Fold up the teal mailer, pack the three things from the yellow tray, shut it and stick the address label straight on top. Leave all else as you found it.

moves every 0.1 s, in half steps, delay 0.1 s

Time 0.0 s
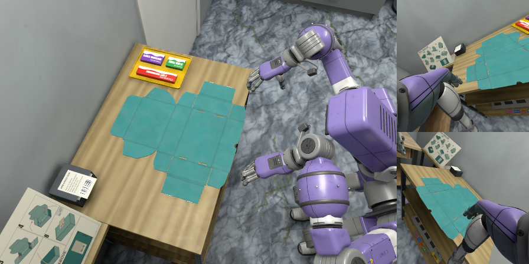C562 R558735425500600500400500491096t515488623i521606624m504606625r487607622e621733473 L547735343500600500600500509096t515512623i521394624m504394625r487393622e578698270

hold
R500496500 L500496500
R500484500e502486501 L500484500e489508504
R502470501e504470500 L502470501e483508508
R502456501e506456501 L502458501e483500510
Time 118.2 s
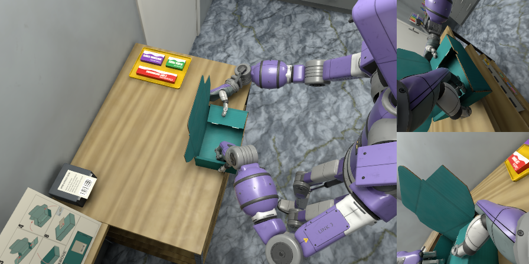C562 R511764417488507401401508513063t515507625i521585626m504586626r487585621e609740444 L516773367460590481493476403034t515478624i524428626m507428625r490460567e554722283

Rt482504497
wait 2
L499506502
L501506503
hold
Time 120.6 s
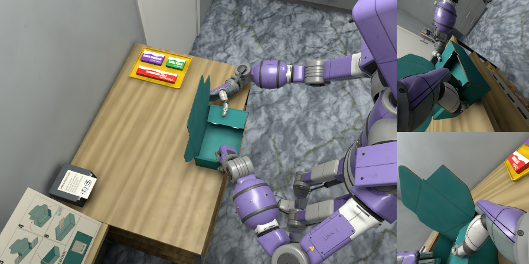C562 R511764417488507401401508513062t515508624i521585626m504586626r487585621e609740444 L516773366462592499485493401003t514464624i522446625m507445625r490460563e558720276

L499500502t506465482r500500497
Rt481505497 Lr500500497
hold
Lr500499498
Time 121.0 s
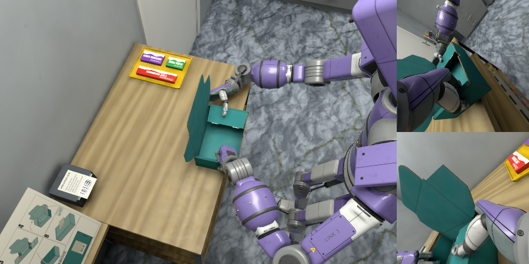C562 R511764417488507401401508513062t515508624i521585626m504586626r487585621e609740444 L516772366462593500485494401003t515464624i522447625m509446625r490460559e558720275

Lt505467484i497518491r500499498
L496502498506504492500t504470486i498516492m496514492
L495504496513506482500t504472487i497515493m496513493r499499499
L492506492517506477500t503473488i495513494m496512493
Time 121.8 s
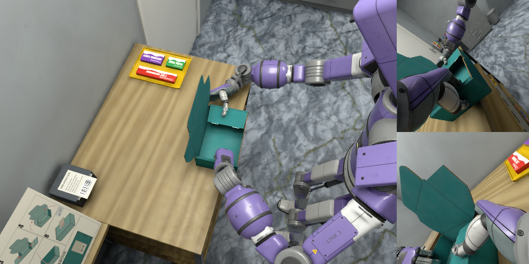C562 R511764417488507401401508513061t515510624i521586626m504586626r487585621e609739444 L516773365477596514480510403003t515463623i524445626m506444625r490456556e558719274

L495530498t504479492
L495530498496500498500t503477491i497513495m500511495
R501522498m499499500
Rt481502498
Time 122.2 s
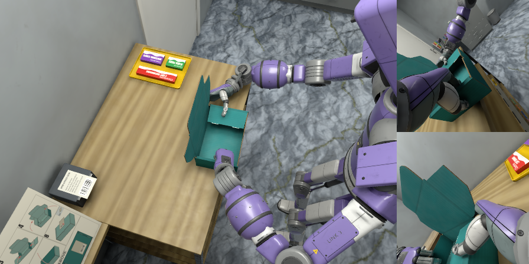C562 R511764417488507401401508513061t515510624i521586626m504586626r487585621e609739444 L516773365477596514480509403003t515464624i523446626m507445625r490456555e558719274

Ri499499500
Rt481502497
Ri500498500
R501520498 Lt503477491m498510495
Rm501499500 L495532498
Rt482502497m501500500 L495536498
hold
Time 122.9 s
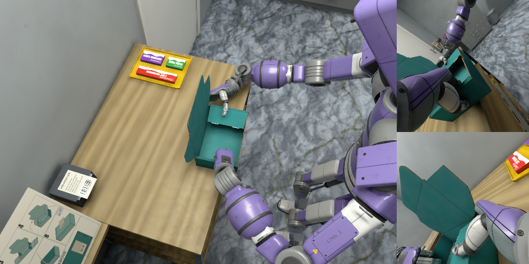C562 R511764417488507401401508513061t514509624i521585626m504585626r487585621e609739444 L516773365477596514480509403003t515464624i523446626m506445625r490456555e558719274

Ri500499499 L495536496
hold
hold
Ri500499500 L495540496
Rt483501497i500498500 L495544496
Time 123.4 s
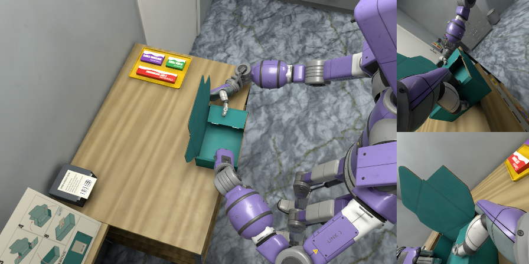C562 R511764417488507401401508512061t514509624i521585625m504586626r487585621e608739444 L516773365476596514479510403003t515464624i523446626m506445625r490456555e558719274

hold
Ri500498501 L495544496
Rt483499498
Ri500499501
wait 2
Rt483500497 Lt503479492i498511495m500509496
Lt502483494i498509496m500507497
Lt502486496i499508497m500506498
R501522498i500499499 Lt501488496i499506497m499504498
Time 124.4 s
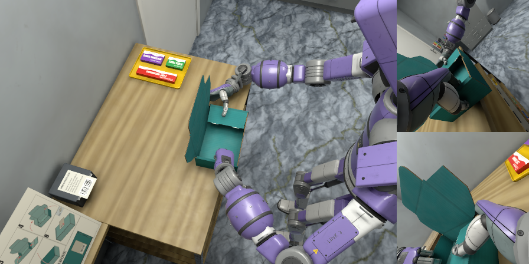C562 R511764417488507401401508513061t514509624i521585626m504586626r487585621e608739444 L516774366476596515479510403004t515466624i524447625m506445624r490457554e558719274

Rt484499497 L496546494t501489497i499506498
Lt501489497i498505499m500503499
L499548493t501490497i498504499
L500548491m500502499
Lt501490497i499504498
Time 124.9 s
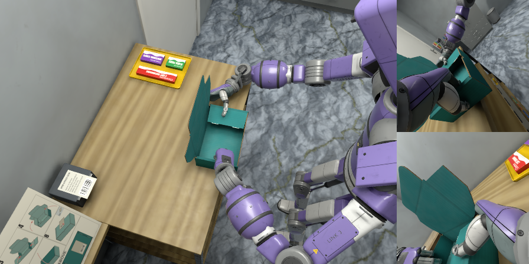C562 R511764417488507401401508512061t515509624i521585625m504586626r487585621e608739444 L516774366475596515479510403005t515467624i523447626m506446624r490457554e558719274

R503522499t484499498i500500501
Lt501491498r500500503
Li500503499
Rt484498498
hold
Rt492502500m500497500r500497500
Rt498506500i500493500m500495500r500495500
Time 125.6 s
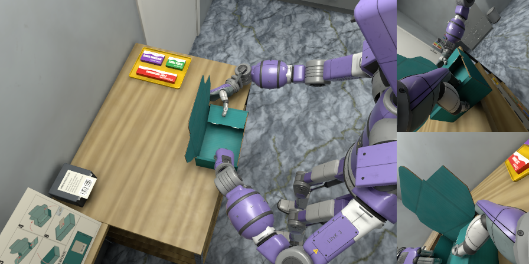C562 R511764417488507401401508512062t515508625i521585626m504585626r487585621e608739444 L516774366474595515479510403005t515467625i524447625m506446624r490457554e558719274

R503522497t499509500i500495500m500499500r500495500 Lr500501503
R503520497t497504499i500499499m500499499r500499500
R504520495t495509499i500497499m500498499r500498500
Rt495513498i499493499m500495499
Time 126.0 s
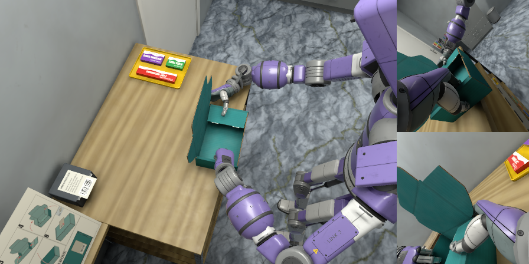C562 R512765417488507401401507512053t523515624i521583625m505584625r487583622e609740444 L516774366474595515479510403005t515467625i524447625m506446624r490457553e558719274

R502520495
R502522496t493514498i500489499m500491499
R500524496t493513498i500489499m500491499
Ri500489499m499491499
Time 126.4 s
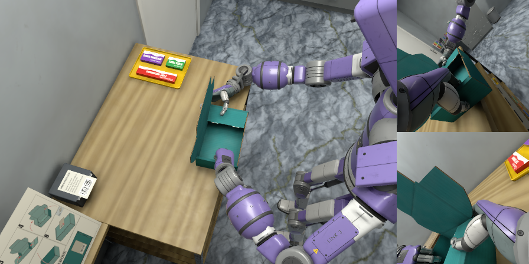C562 R512765417488507401401506513043t525522623i522579625m505581625r488582622e609740443 L516774366474595515479510403005t515467625i524447625m506446624r490457553e558719274

Rt492511498m499491499r500497500
Ri499490499
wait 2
R502524496 Lt501484495i498507497m500505498r500501505
L499548487t503474490i497512495m499509496
Rt491508499i499492499r500498500 Lt503468486i496514494m499512494r500500504
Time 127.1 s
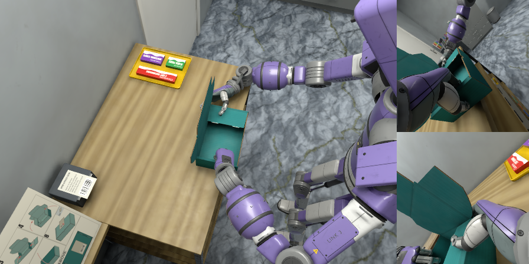C562 R512765417487507401401506513039t526524623i521578625m504579625r488581622e609740443 L516774366474595515479510403004t515466624i524447625m506446624r490457554e558719274

L498548486r500500503
Rt491507500m500493499 Li497515493r500500502
Rt491506500
Ri500493499 Lr500500502
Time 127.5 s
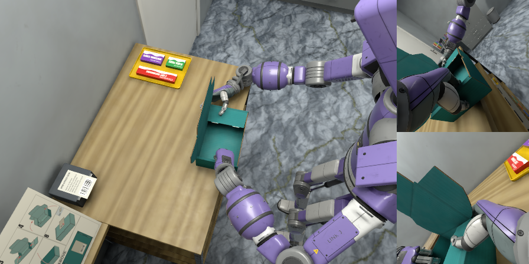C562 R512765417487507401401506513041t526523623i521578625m505579625r488581622e609740443 L516774366474595515479510403003t515465624i527448625m507446624r490457554e558719274

Rt491505499m500494499 Li493513494
Ri499494499
Rt490504499
Rt490505500m499494499
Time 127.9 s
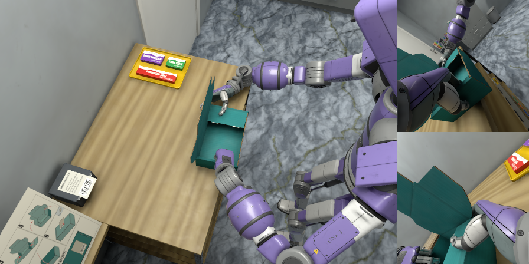C562 R512765417487507401401506513041t526522624i521578625m505579625r488581622e609740443 L516774366474595515479510403003t515465624i525447625m507446624r490457554e558719274

Rt490506500i499493500
Rt491508499m499493499 L499546487
Rt491508499 L499538487t503472488i496513494m499511494
Rt490506499m500494499 L499530487m499510494
Rt490505500i500494499 L499524487t503474489i496512495m498510495
Rt490504500i500495499 L499522488m498510495
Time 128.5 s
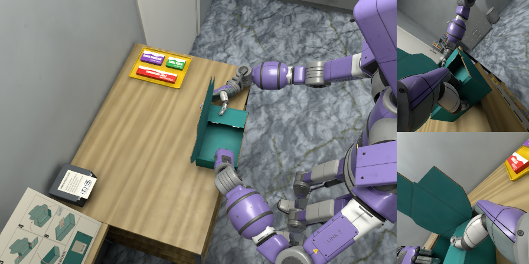C562 R511765417487507401401506513041t526522624i521577626m505579626r488580622e609740443 L516774366475596514479509403003t515465624i525447626m506445625r490457554e558719274

Rt490504500 L499522488t503475490
Rm499495499
hold
hold
R500488515507504494500t490504500i499497500m500497500r500499500 L499520488t503476490
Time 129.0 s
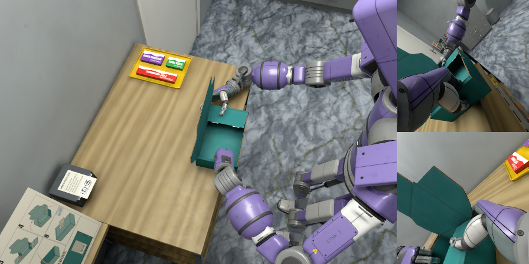C562 R511765417487507401401506513043t526520624i522577625m504579625r488580622e609740443 L516773365476596514479509403004t515464624i525446626m506445625r490456555e558719274

R506474531512510488500t490496500i499503500m500502500r500503500 L499518488
R511472553514514489500t492487500i500510500m500509499r500508500
R517486565514514489500t496483500i500513500m500512500r500510500 L501518494i496512495
R520494572516514489500t496485500m500508500
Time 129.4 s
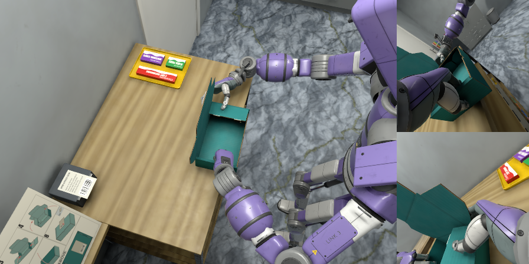C562 R513760426480518404403512522061t517510624i521586625m504586625r488587622e618738453 L515773365476596514479509403004t514465624i524446626m506445625r490457555e558719274

R523500571515514487500t497489500
R526502569515512487500t497494500
R532502567514512489500t499499500e541468545
R535500568514512489500t500503500
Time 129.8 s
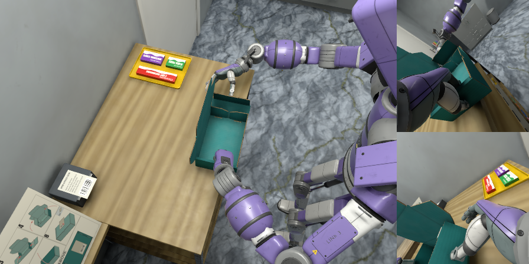C562 R518760441473530408407517533074t514500624i521589625m504589625r488590622e626732462 L515773365476596514479509403004t514465624i523446626m506445625r490457554e558719274

R534500561514512489500t501504500
R522502540
R507504514503504497500
hold
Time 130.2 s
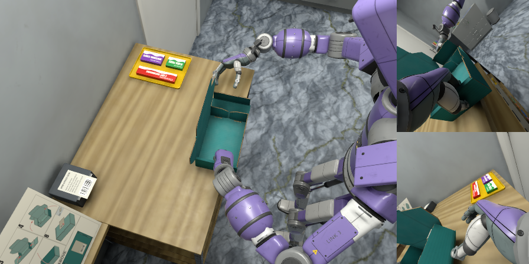C562 R523760450470537412410519539071t515504624i521589625m504589625r488590622e632727467 L515773365476596514479509403004t514465624i523446626m506445625r490457554e558719274

hold
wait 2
R500504500
R501506498
hold
